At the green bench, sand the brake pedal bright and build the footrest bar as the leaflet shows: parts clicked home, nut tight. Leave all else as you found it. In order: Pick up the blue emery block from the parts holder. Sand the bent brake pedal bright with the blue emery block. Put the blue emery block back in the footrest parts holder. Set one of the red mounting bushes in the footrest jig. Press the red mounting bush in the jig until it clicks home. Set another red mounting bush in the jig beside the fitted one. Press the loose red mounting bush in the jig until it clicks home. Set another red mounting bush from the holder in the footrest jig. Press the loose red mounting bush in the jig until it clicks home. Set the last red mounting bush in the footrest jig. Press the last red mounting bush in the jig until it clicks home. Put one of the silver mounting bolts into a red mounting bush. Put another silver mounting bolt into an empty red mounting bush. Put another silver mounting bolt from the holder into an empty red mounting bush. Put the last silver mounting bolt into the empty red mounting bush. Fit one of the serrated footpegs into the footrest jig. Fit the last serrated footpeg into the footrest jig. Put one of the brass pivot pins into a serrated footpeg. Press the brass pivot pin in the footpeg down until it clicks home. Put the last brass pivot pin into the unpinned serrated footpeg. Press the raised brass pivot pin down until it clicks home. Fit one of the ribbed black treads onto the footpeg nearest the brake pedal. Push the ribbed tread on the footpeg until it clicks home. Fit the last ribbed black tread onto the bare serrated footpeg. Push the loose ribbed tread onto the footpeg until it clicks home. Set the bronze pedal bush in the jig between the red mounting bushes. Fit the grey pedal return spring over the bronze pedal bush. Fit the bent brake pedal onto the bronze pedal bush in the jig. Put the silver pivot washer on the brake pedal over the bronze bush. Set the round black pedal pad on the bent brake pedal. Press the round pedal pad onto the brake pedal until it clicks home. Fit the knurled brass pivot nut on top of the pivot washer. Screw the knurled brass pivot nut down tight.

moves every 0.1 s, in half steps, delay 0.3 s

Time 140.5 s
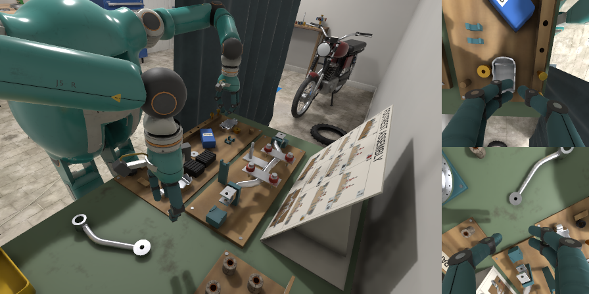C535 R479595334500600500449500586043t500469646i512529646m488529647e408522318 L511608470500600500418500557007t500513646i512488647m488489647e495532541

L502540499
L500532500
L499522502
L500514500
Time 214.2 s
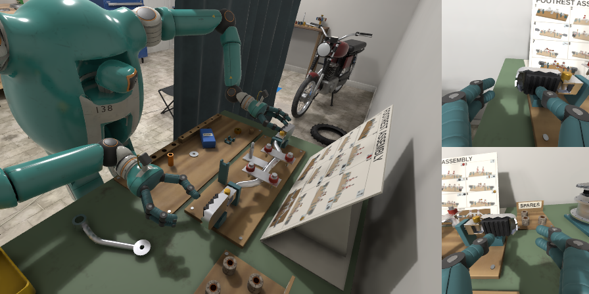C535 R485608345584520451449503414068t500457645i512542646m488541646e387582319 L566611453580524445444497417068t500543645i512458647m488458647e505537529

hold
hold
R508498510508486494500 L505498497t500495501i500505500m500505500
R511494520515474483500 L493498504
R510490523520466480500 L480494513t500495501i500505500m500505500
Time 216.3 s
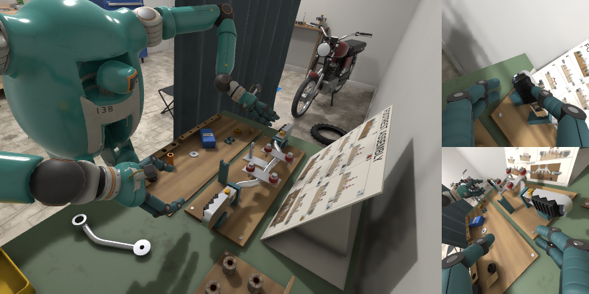C535 R477601352559558557533547418068t500457645i512542646m488541646e373543307 L556606454583542464507427432052t500535646i512467647m488466647e503532532

R454500471451512551500 L464494474454456541500
R454502471447516542500 L458494470456454542500
R454502471450518532500 L454494469459454543500e513490476
R456502472464516519500 L451494466462454542500e514490471
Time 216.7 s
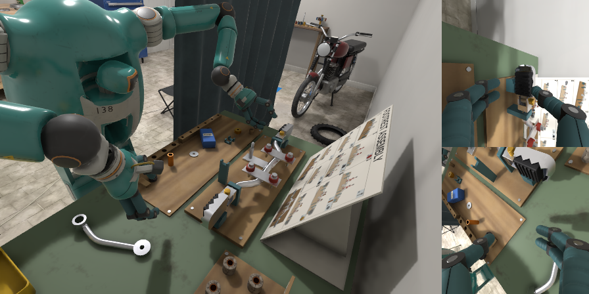C535 R466600345524589539513537408068t500457645i512542646m488541646e382527309 L549605450577557472549418470052t500535646i512467647m488466647e504531530

R459502475481512509500 L450494464466454541500
R461504475492508506500 L444498462471454540500
R467502477497506503500 L442498462475454539500
R470502480499506502500 L442496462479454538500
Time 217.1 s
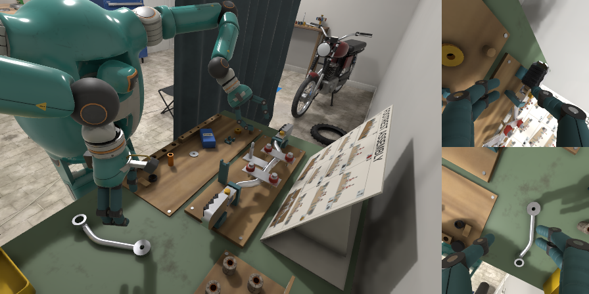C535 R456601337504600504495505400068t500457645i512542646m488541646e387517312 L539604444566572477575436516052t500535646i512467647m488466647e506529525

R474502483499506502500 L443496460484456535500
R478502488499504502500 L439498459489456534500
R484502491499502502500 L439498459493458533500e521502437
R488500492499502502500 L439498457498460531500e519502430
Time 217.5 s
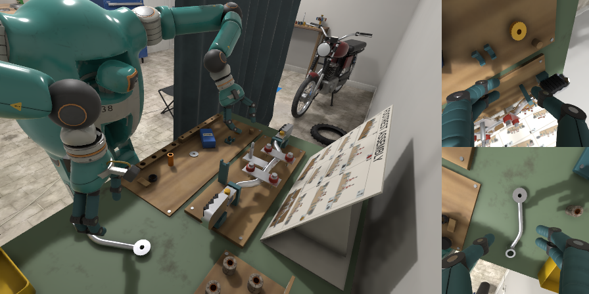C535 R448601332502600501489501401068t500457645i512542646m488541646e380517311 L526604436549585482578466553052t500535646i512467647m488466647e511530516

R491500495 L439500459500464529500e514508431
L439498459501466525500
R498502499 L440502461506468524500
R500500500 L443500460509472521500
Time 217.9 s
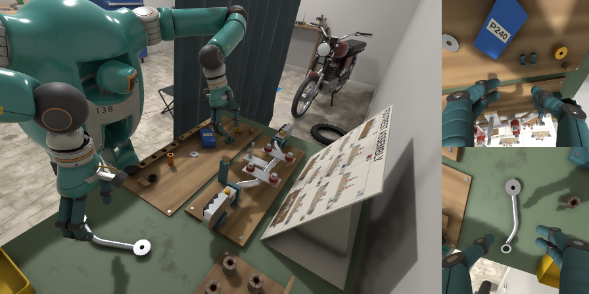C535 R444601330500600500486500401068t500457645i512542646m488541646e376517310 L510603426529595492560488579052t500535646i512467647m488466647e516532499

L444500460507476519500
L446500463507486514500
L447500467504498509500
L448500469500508506500
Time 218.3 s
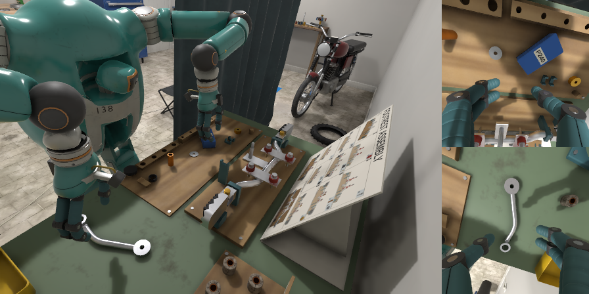C535 R443601329500600500486500401068t500457645i512542646m488541646e376517310 L498603419515599501544492590052t500535646i512467647m488466647e517534487

L454500471497512505500
L458500472497512505500e494500467
L459502475497512505500
L463500477497512505500
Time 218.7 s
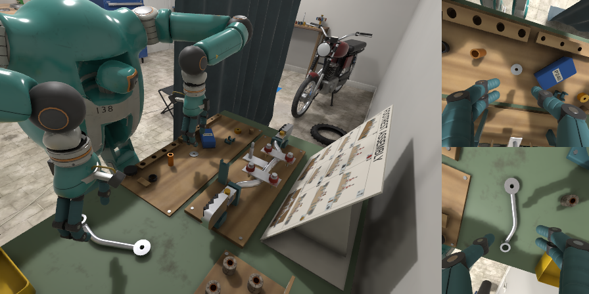C535 R443601329500600500486500401068t500457645i512542646m488541646e376517310 L484603411507600504542493591052t500535646i512467647m488466647e516536473

L468502481497510503500
L472500482499506504500
L474500483499506504500
L477500486497506503500
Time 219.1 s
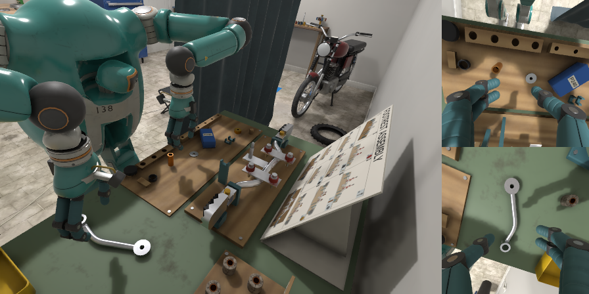C535 R443602329500600500486500401068t500457645i512542646m488541646e376517310 L477603406504600502549497587052t500535646i512467647m488466647e515537468

L480500488
L484500490499504502500
L486500490499504502500
hold
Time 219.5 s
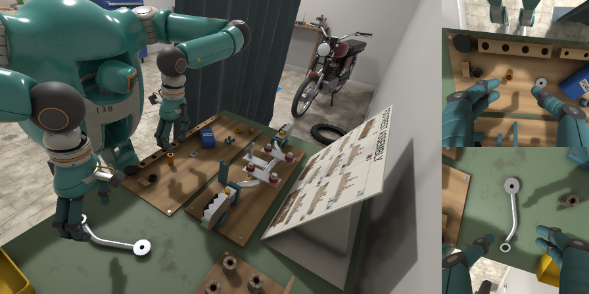C535 R443602329500600500486500401068t500457645i512542646m488541646e376517310 L471603402501600500553499584052t500535646i512467647m488466647e514538463

L498500499
hold
hold
hold
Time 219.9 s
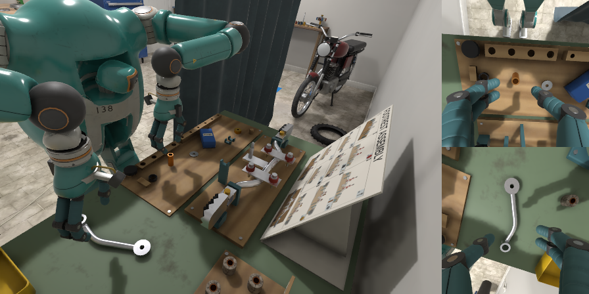C535 R443601329500600500486500401068t500457645i512542646m488541646e376517310 L468603401500600500555500583052t500535646i512467647m488466647e513538461

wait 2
L500514500t500495500i500505500m500505500
L501528502
L501540502t500495500i500505500m500505500
L501542502t500495500i500505500m500505500
L501536502t500494500i500505500m500505500
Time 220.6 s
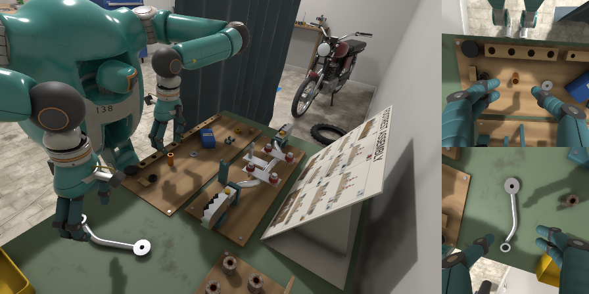C535 R443601329500600500486500401068t500457645i512542646m488541646e376517310 L468605401500600500555500583047t500533646i512469647m488468647e513540461

L500528500t500494500i500505500m500505500
L500518500t500494500i500505500m500505500
L500508500t500494500i500505500m500505500
Lt500494500i500505500m500505500
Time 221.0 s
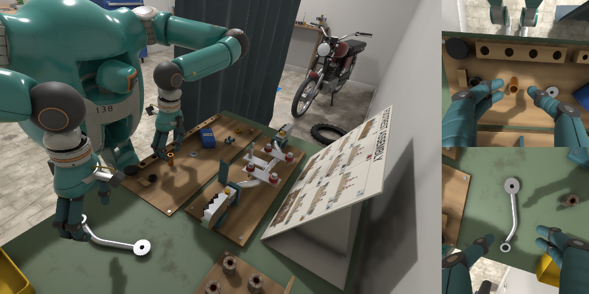C535 R443602329500600500486500401068t500457645i512542646m488541646e376517310 L468613401500600500555500583037t500527646i512474647m488474647e513544461

Lt500494500i500505500m500505500
Lt500494500i500505500m500505500
Lt500494500i500505500m500505500
Lt500495500i500505500m500505500
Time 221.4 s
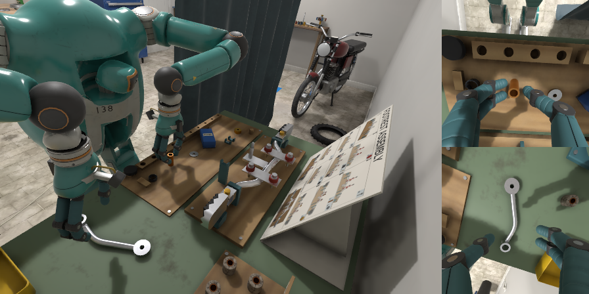C535 R443601329500600500486500401068t500457645i512542646m488541646e376517310 L468615401500600500555500583023t500520646i512480647m488479647e513546461

Li500505500m500505500
Lt500499500i500502500m500502500
Lt500494498i500503499m500503499
Lt500490495i500505497m500505497
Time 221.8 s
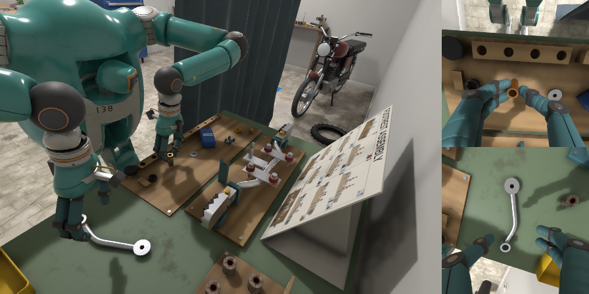C535 R443601329500600500486500401068t500457645i512542646m488541646e376517310 L468615401500600500555500583011t500513646i512485647m488485647e513546461

L500490500t500488494i500508496m500507496
L500478500m500508497
L500464500t500490496m500509497
L500452500i500508497
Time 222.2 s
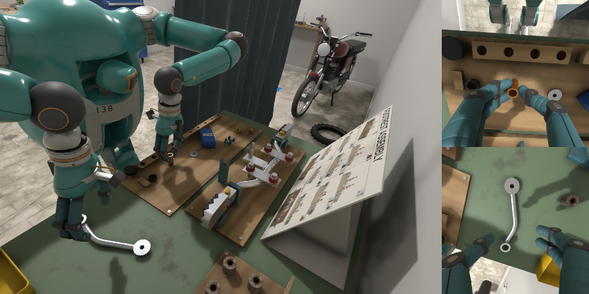C535 R443601329500600500486500401068t500457645i512542646m488541646e376517310 L468615401500600500555500583009t500512646i512486647m488486647e513546461

L509442498e503458505
L521434497
L542430497
L563430496
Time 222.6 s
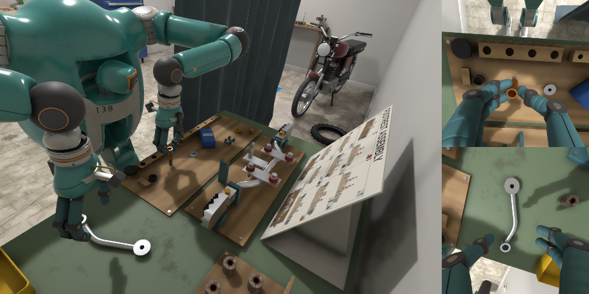C535 R443601329500600500486500401068t500457645i512542646m488541646e376517310 L468608401500600500555500583007t500511645i512487646m488486646e513541461

L582448495
L595466494
L599480494
L603486493
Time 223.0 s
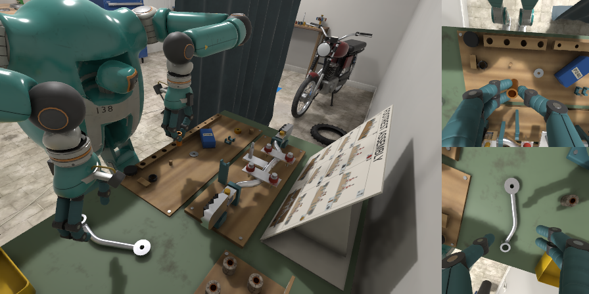C535 R443601329500600500486500401068t500457645i512542646m488541646e376517310 L480591400500600500555500583007t500511645i512487646m488486646e515531468

L603488495
L603486495e500492506
L599488494e498492499
L595488494
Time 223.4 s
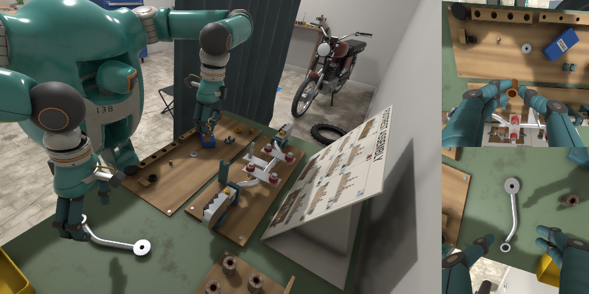C535 R443602329500600500486500401068t500457645i512542646m488541646e376517310 L502587398500600500555500583007t500511645i512487646m488486646e516531473

L580490497
L559494497
L533496499
L511498499
